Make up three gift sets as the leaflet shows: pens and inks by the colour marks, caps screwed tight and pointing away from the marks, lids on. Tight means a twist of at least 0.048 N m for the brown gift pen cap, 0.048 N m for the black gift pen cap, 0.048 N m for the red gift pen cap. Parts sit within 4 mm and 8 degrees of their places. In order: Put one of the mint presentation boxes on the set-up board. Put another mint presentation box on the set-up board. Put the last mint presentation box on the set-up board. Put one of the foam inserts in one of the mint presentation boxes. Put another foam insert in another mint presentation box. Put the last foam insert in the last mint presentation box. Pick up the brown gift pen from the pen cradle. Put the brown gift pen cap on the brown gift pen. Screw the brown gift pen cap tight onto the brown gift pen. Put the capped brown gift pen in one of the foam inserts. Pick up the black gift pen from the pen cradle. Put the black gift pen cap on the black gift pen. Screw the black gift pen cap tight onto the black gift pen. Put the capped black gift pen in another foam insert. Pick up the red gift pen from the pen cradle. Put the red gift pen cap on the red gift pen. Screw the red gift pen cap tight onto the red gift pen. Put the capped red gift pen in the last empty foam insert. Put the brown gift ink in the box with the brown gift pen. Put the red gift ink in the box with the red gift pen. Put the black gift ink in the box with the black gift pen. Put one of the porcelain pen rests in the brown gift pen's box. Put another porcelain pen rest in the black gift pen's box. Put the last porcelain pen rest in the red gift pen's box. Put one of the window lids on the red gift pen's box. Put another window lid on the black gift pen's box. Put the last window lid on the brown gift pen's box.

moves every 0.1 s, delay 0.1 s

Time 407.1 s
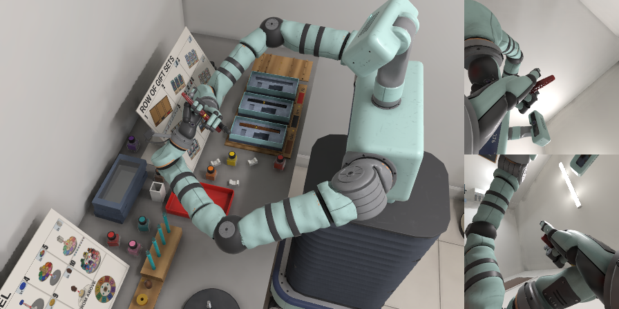C553 R485712424463509407555422471000t553582566i519537547m505537545e537699517 L484689437534406490454492412000t546416565i519462548m504463545e505725361

Ri500504512m500503514
Ri500506514m500505516
Ri500506511m500505514
Ri500504507m499504510
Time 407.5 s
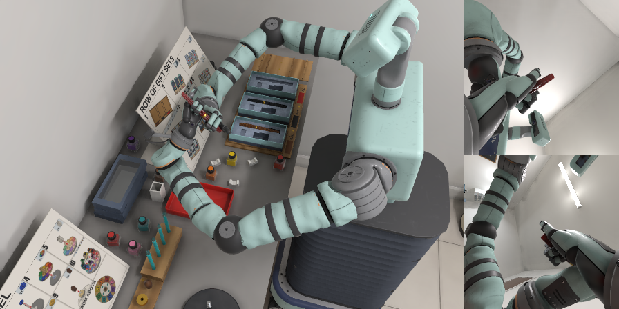C553 R485712424463509407555422471000t553581567i519540558m505539558e537699517 L484689436534406491454492412000t546416565i519462548m504463545e505725361

Rt501499501i500504505m499505508 Lt501500500
Rt501498501m500503504 Lt503501501
Rm500501500 Lt505502501
Ri500502502m500500501 Lt507503502
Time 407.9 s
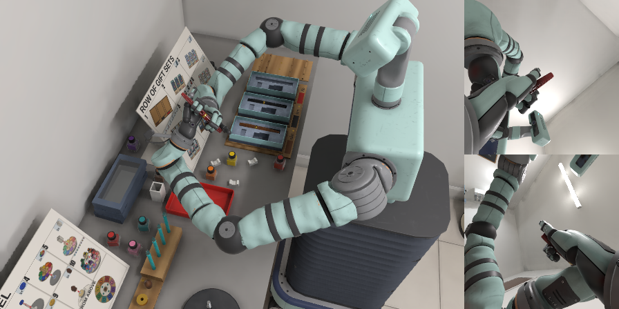C553 R485712424463509407555422471000t554581567i519543564m504544567e537699517 L484689437534406491454492412000t548417566i519462548m504463545e505725361

Rt501500500i500501500m500500499
Ri500500499
hold
Ri500500498m500500498
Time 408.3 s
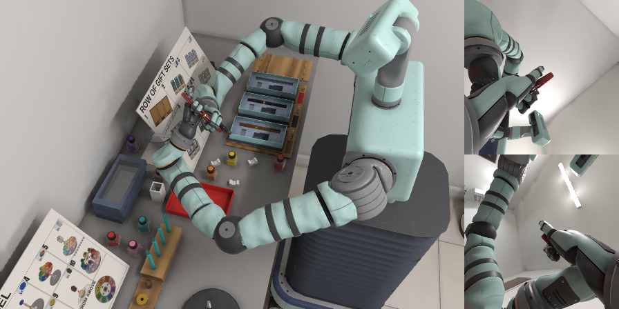C553 R485712424464509407555422471000t555581567i519544565m504544566e537699517 L484689437534406491454492412000t554419567i519462547m504463545e505725361

R501499501i500500499
R501499502m500499500
R501499503t500499501i500502502m500501504
R501500503i500502503m500502505
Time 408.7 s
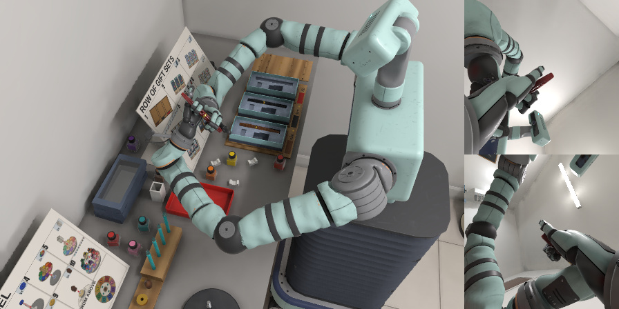C553 R485712425463509407555422471000t555581566i519543564m504544565e537699517 L484689437534406490454492412000t554419567i519462547m504463545e505725361

R501500503i500504505m500503506
Rt499500500i500504505m500503505
R501499502t499500500i500505506m500503506
R501500503i500504505 Lt499500500
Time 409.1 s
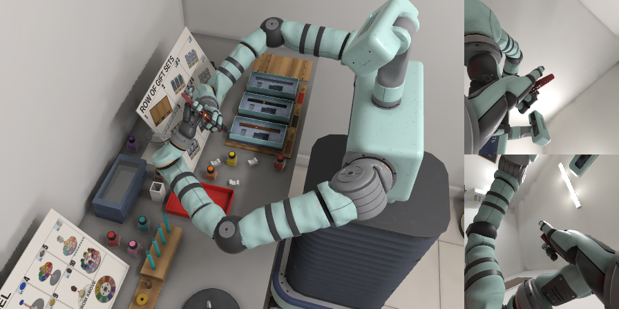C553 R485713426463509407555422471000t554580567i519547570m504547572e537699518 L484689437534406490454492412000t554419567i519462547m504463545e505725361

R501500503i500504505m500502503
R501499502i500500501
R502499502i500498499 Lt497499499
R502499501i500498498 Lt496498499
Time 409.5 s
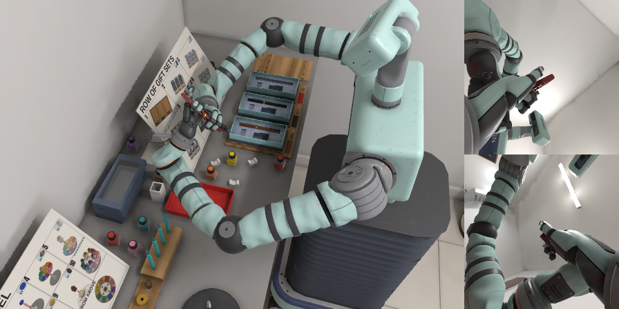C553 R485714427463509407555422471000t554580567i519550574m504549576e537700519 L484689437534406490454492412000t552419567i519462547m504463545e505726361

Lt496498499
Lt495498499
hold
R501498500501500500500 L502498501496497501500
R501499501503503499500 L504498504489491505500
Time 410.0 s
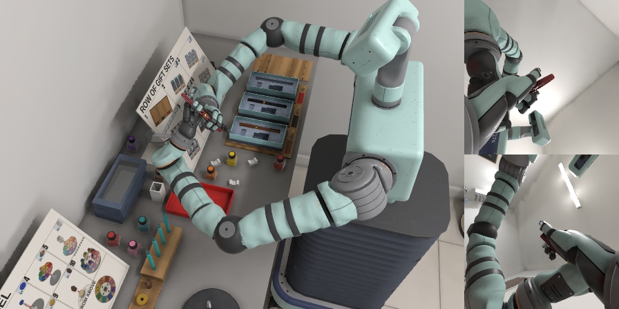C553 R485714427463509407555422470000t554580567i519549573m504549576e537700519 L484689437534406491454492411000t547416566i519462547m504463545e505726361

R501500502506505497500 L505499507482484509500
R502500502508507496500 L505499509475478512500
R502500503509508496500 L505500511471474514500
R502500503510508496500 L504502512470474515500
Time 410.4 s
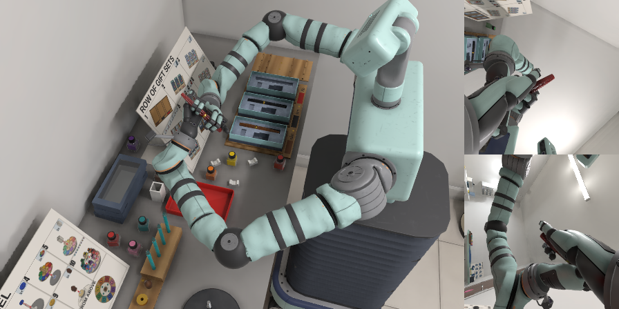C553 R484715428455521413547423457000t554580567i519549573m504549576e540694523 L486690442545418536488454412000t546416565i519462547m504463544e507714344

R501501504510508496500 L503503511469474515500e508449470
R501500504509509496500 L501505511469473515500e510441475
R501499504509508495500 L499506510470474514500
R501500504508507496500 L498505508472476513500
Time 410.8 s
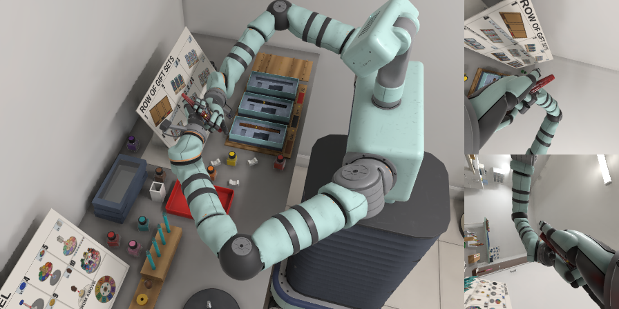C553 R484716429447535422537427442000t554580567i519549573m504549576e542690527 L486694448539450577526425439000t546416566i519462547m504463544e510697335

R501500503508507496500i500500499m500500499 L498505507474477513500
R502500503508507496500i500499499m500499499 L498505506477479512500
R503499503507506497500i500499498m500499498 L498503505479481510500
R502499503504504498500i500499499e502493501 L497501502484486507500
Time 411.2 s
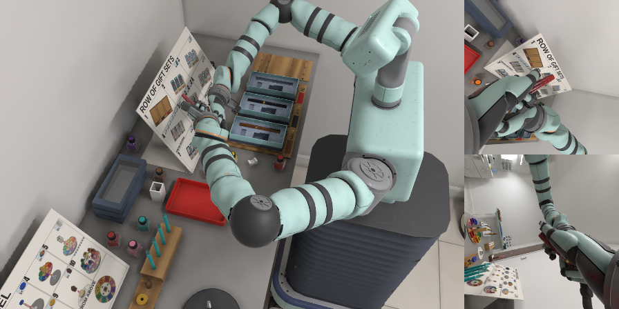C553 R484717431442547433526433431000t554580567i519548572m504549575e544685529 L484698451516486598554418480000t546416566i519462547m504463545e515666338

Ri500499498m500499498 L498498500491492504500
R501498499i500498498m500498497
R501499498501500500500i500498497m500498497 L500499499
L500499499499500500500
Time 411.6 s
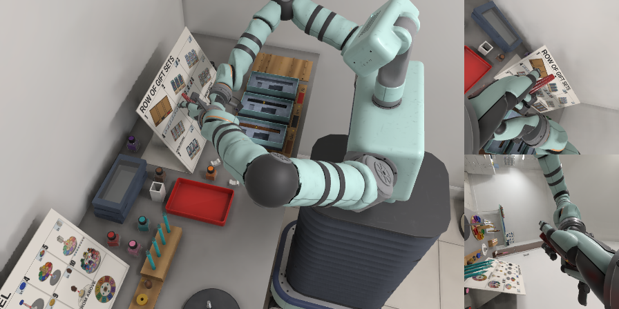C553 R484717431441549436523434428000t554580567i519547570m504547572e545683530 L483699452506497600559420494000t546416565i519462547m504463545e522649347

Ri500499498m500499498
Ri500499498m500499498
Rm500499498
Ri500499498m500499498
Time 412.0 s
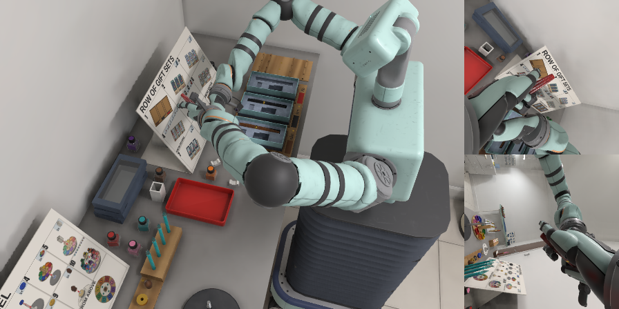C553 R484717431442550436523435428000t554580567i519545568m504546570e545683530 L483699452506498600559420495000t546416565i519462547m504463545e522648347

R501498500i500499498m500499498
Ri500499498m500499498
Ri500499498m500499498
R501498499i500499498m500499498
Ri500499498m500499497
R501498498i500499498
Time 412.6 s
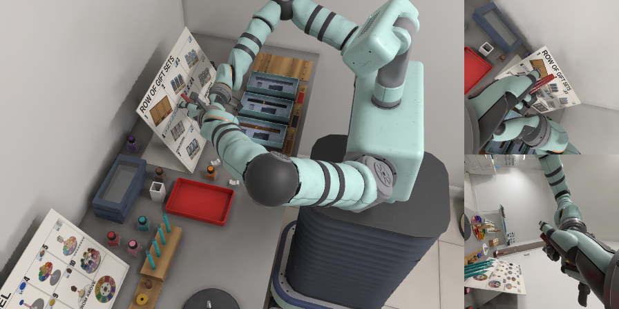C553 R484717431442550436523435428000t554580567i519543565m504544566e545683529 L482699452506498600559420495000t546416565i519462547m504463545e522648347

Ri500499498
R501499498i500499498m500500498
R501498498i500500497m500500497
R501498498i500499497m500499497
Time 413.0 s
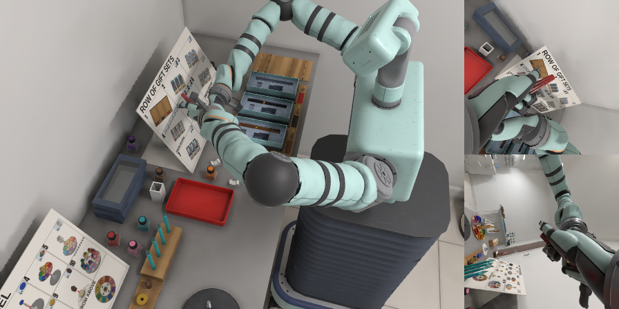C553 R484717430442550436523434428000t554580567i519542563m504543564e544683529 L483699452506498600559420495000t546416566i519462547m504463545e522648347

R501498498i500499497m500500497
R501498498i500499497m500500497
R501498498i500500497m500500497
R501498498i500500497m500500497
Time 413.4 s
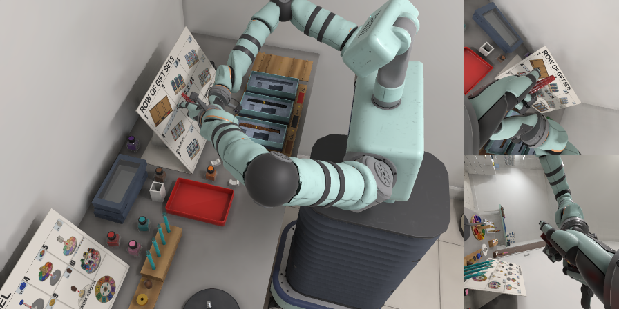C553 R483717429442550436523434428000t554580567i519541560m504542561e544683528 L483699451506498600559420495000t546416566i519462547m504463544e522648347

R501498498
R501498497499499501500i500500497m500500497 L503497501505504498500
R501497497497498502500m500500497 L505496500511509495500
R501497497495496503500i500500497m500500497 L504495498515513493500
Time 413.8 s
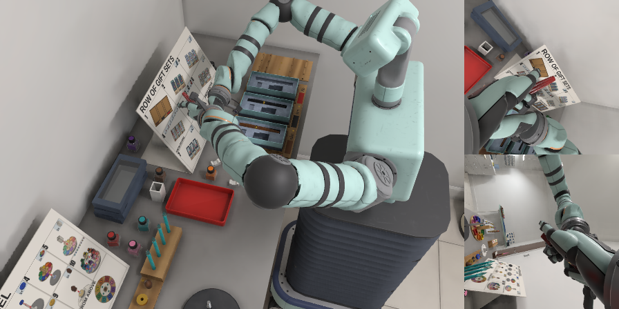C553 R483717429442548434525433430000t554580567i519540557m504540558e543684527 L484698452511494599557419488000t546416566i519462547m504463544e519656342

R501497496494495503500i500500496m500500496 L504493496519516491500
R501497497494495503500m500501496 L503492494521517490500
R502496497494494504500i500501497m500501496 L503492493523518490500
R503496498493494504500i500501497m500501496 L504491493525520489500
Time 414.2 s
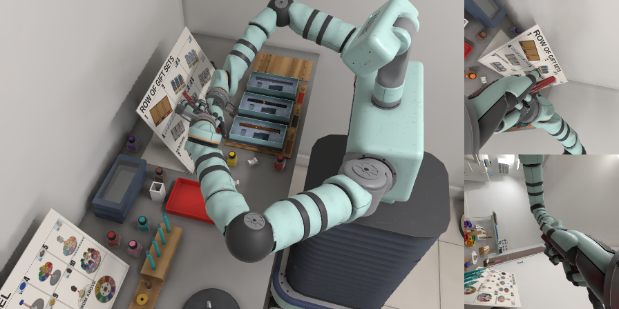C553 R483716427446539426533429438000t554580566i519539554m504539553e542688526 L485695450531466589539419456000t546416566i519462547m504463544e511688333

R503496499493494504500i500501497m500501496 L503492492525520489500
R502496498493494504500i501501497m500501496 L502493492525520489500e493553517
R502496498493494504500i501501497m500501497 L501494491525520489500e493545523
R503497499493494504500i500501497m500501497 L500495491525520489500e494541528
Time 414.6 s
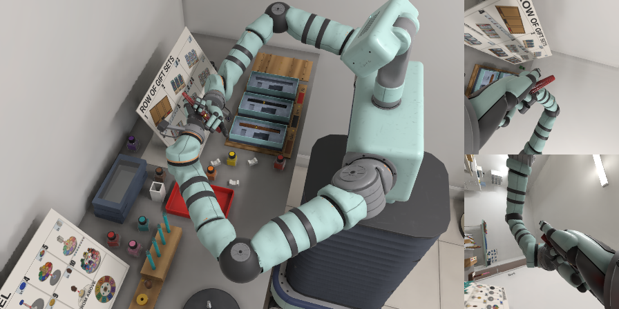C553 R484714426450529418541425448000t554581566i519539551m504538549e540691524 L487691446544437564512433427000t546416566i519462547m504463545e509705337

R503497499493494504500i500501497m500502497 L499496491524519488500
R503496499493494504500i500501497m500502497 L499497492524520488500
R502497499493494503500m500502497 L499498492524520489500
R502496499493494503500 L498498492522518490500
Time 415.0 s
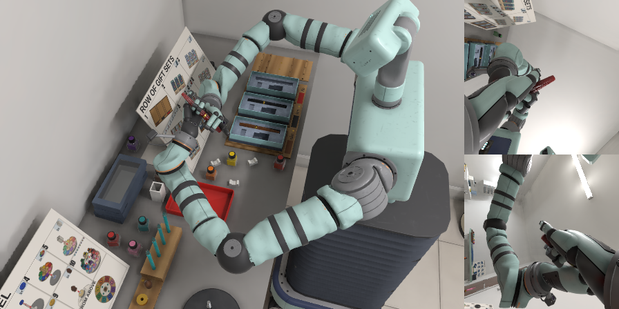C553 R485713425457518411550423460000t554581566i519538548m504538546e538696521 L486689441544414525478463410000t546416566i519462548m504463545e507721349

R503496499494495503500 L498499493518516491500
R503498500496497502500 L500499496513511493500
R502498501 L501498498
L502498499502501499500
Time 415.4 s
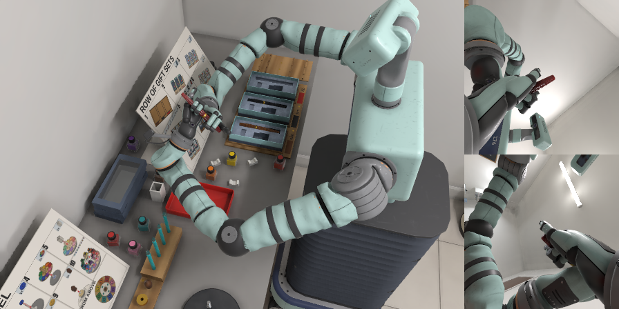C553 R485712424463509407555422471000t554581566i519537547m504537545e537699518 L484689437534406491454492412000t546416566i519462548m504463545e507730362

R502498500500500501500
hold
hold
Ri500501499m500502498
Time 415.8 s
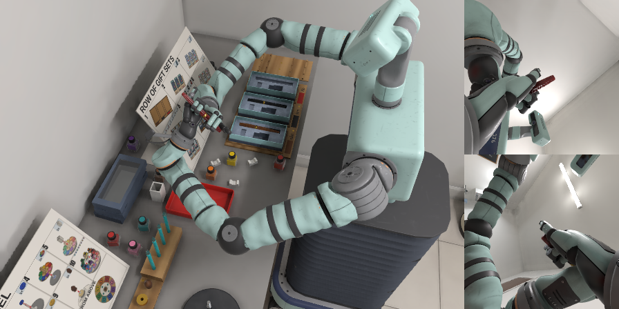C553 R485712424463509407555422470000t554581566i519537547m504537545e537699518 L484689437534406490454493412000t546416566i519462548m504463545e507730362

Ri500501505m500500504
Ri500502511m500504514
Ri500504512m500505518
Ri500505510m500506516
Ri500504507m500506511 L501499501
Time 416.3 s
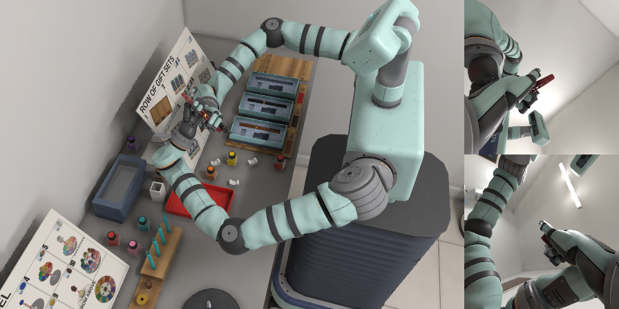C553 R485712424463509407555422470000t554581566i519538556m504538556e537699518 L484689436533406490454492412000t546416565i519462548m504463545e507730362

Ri500505506m500505506
Rt500500501i500505504
Rm500500499
Ri500503502m500500501
